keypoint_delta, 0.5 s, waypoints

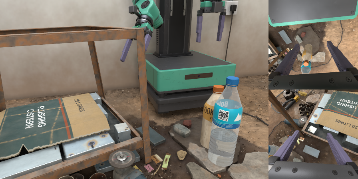R -14 140 700, -33 70 -63, -75 21 63, 80. L 300 95 799, 0 100 0, 98 0 20, 80. Camera 471, -1 36 93, 100 3 0

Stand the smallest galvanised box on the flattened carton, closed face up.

R500591500 L500591501500499499500499499
